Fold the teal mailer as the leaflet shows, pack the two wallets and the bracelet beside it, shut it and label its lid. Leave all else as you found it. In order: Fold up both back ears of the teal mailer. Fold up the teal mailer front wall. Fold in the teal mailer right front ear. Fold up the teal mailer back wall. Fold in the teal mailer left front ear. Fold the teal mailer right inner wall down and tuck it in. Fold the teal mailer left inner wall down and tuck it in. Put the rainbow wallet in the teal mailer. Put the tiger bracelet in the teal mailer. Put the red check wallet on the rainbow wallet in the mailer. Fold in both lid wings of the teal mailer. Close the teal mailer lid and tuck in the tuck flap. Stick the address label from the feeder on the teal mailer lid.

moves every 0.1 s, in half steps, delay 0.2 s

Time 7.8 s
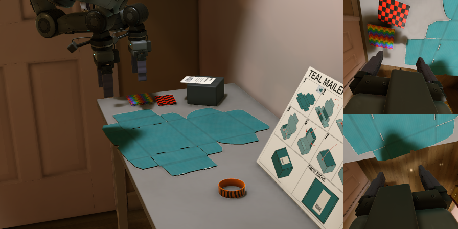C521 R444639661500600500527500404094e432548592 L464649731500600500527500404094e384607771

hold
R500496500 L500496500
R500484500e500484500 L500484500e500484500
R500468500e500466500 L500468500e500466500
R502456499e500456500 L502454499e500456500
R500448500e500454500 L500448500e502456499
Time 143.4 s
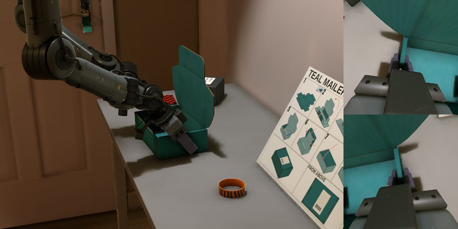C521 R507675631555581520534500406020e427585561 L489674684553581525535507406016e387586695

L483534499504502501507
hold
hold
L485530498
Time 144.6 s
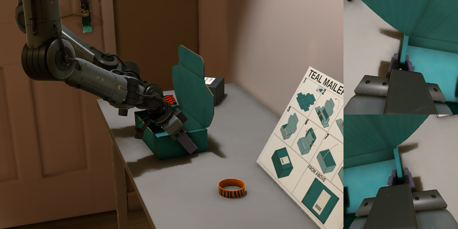C521 R507675631554582520534500406020e427585561 L488675684550583524535507406016e388586694

hold
hold
L500502500
hold
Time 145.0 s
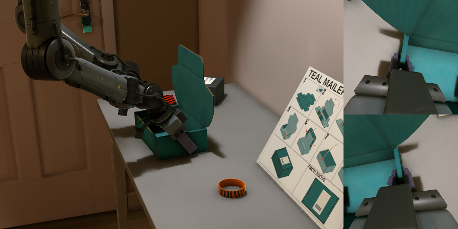C521 R507674631554582520534500406020e427585561 L488675684550584524535506407016e387586694

L500500500500500500500
hold
R500500500 L498500501502500499507
L498502501502500499500
R500500500500500500514 L500502500502500499519
hold
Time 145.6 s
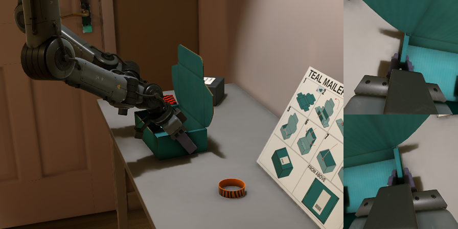C521 R507674631554582520534500406020e427585561 L488675684550584524535505407015e387586695

hold
hold
hold
hold
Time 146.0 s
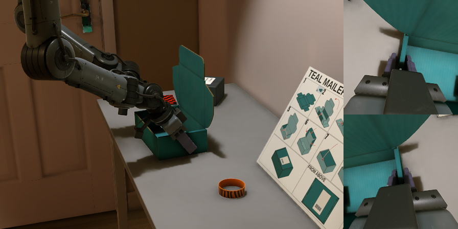C521 R507674631554582520534500406030e427585561 L488675684549584524535506407034e387586694

L500502500500500500500
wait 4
R503500501501500496500
R504498501
R502498499501500497500
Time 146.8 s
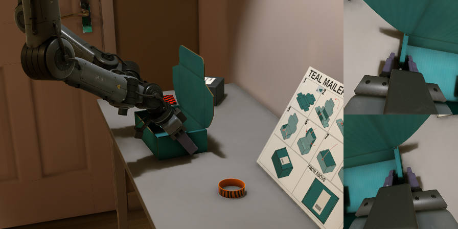C521 R507674631554582520534500406034e427585561 L488675684549584524535506407034e387586694

hold
hold
R507504496496500499503 L496508499500502492500
R510502491493500498500 L491512499498502488500
